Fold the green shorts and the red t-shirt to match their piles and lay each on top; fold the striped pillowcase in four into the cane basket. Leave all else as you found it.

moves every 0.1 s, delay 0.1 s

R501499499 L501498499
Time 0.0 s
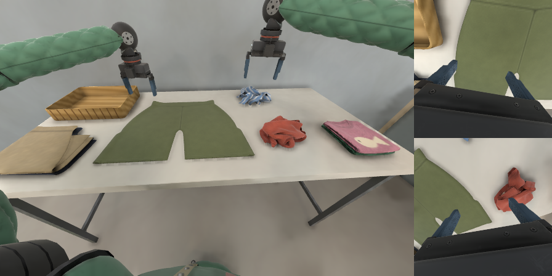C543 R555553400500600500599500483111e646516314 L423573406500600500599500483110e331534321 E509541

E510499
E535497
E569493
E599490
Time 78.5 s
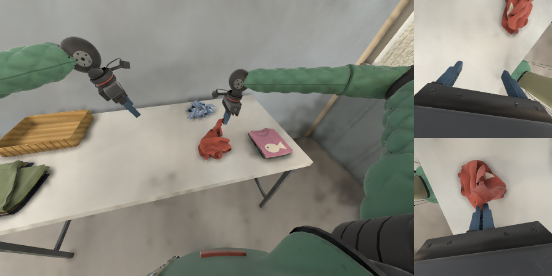C546 R520613387479598497483500598004e648544341 L424583370529594518556498417089e314543276 E488545

R475448492498499509500e490488507 L476506492506506491503
R475448492498499508500e489488508 L478505492506505490500
R474447492498499508500e488488509 L479506492506505490503
R475448493499499508500e487488509 L480505493506505491500
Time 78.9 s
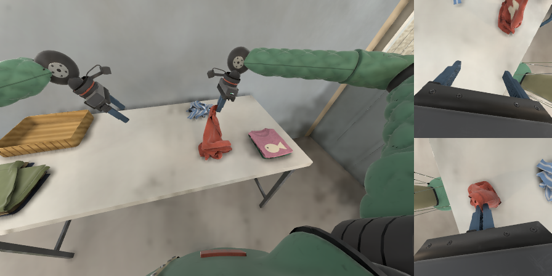C546 R510592384468594494482500598004e646539342 L414586367543587523549498413095e307549260 E488545

R476448493499499509500e488488508 L482504493505506491500
R478448493498499509500e487488508 L484505493505506491500
R479448493498500509500 L485504494505505492500
R479450493498500509500 L486504494504504492500
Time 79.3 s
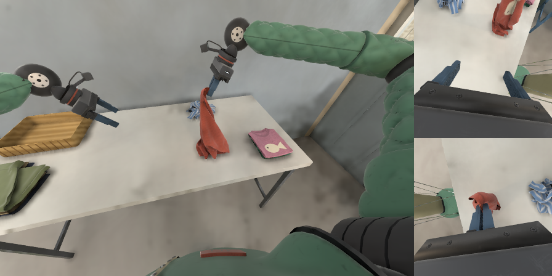C546 R499570382457590492480500598004e642532345 L406589365556579525541499409098e304554246 E488545

R480450493498500509500e486489508 L487504494503503493503
R480448493498500509500e486488508 L487504494503503493500
R480449493498500509500e486490508 L488504494502503493500
R480449493498500509500e485491509 L488504494502503493500
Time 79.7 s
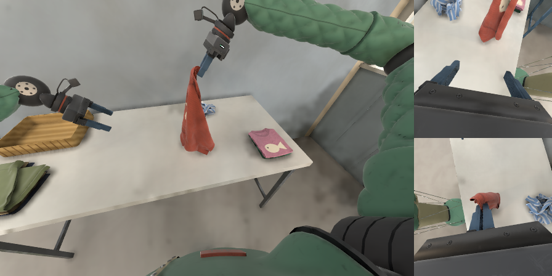C546 R490550380446584489481500598004e638527347 L400591363566571525536500407101e302557238 E488545

R481449493498500509500e486491508 L489504494502503494500
R481448493498500510500e484489508 L489503494503504493500
R481448493498500510500e482490509 L490503494503503493500
R481448493499500509500e482490509 L491503495502503493500
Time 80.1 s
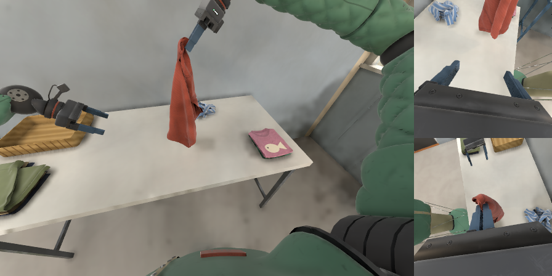C546 R481528377436576487480500598004e633522349 L394594360574563524532499405101e302559231 E488545

R481448493499499509500e481489509 L492503495502503494500
R482448494498500509500e480489509 L492504495502504493500
R483450493498500509500e480490509 L492503495503503493500
R484454493498500509500e482491508 L494502495502503494500
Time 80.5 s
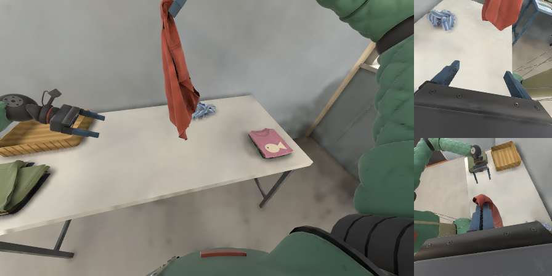C546 R472504375426566485480500598004e625514352 L389596359582554522526499404101e302560227 E488545

R487460494499500508500e483493507 L496502496502502495500
R491468496499500506500e486495506 L498501497502502496500
R494477497499500504500 L499501498
R497487497 L500499499500501499500
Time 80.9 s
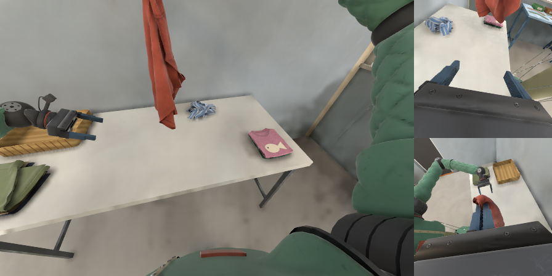C546 R467491373421559484480500598004e622511353 L388597358585548521524500403101e302561226 E488545

hold
hold
hold
R502498499
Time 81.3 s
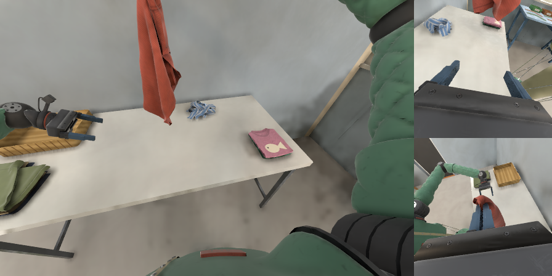C546 R466488373420558484480500598004e620511354 L387597358586547520523500403101e302561226 E488545

hold
L502498499
L504498499
hold
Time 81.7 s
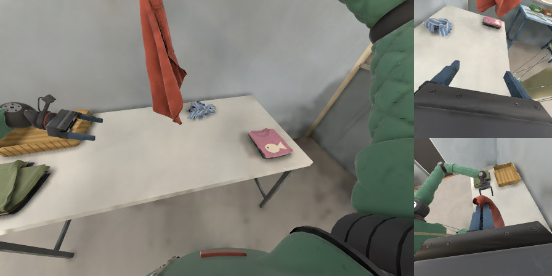C546 R466488373420558484480500598004e620510354 L387597358586547520523500403101e302561226 E488545

hold
hold
hold
hold
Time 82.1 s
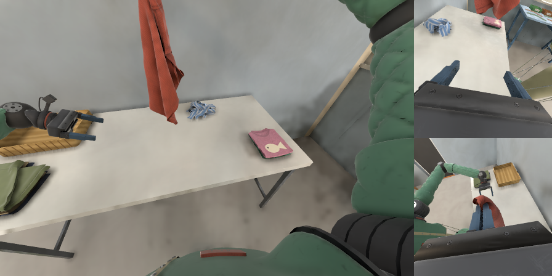C546 R466488373420558484480500598004e620511354 L388597357586547520523500403101e302561226 E488545

hold
E507488
E522463
E538436
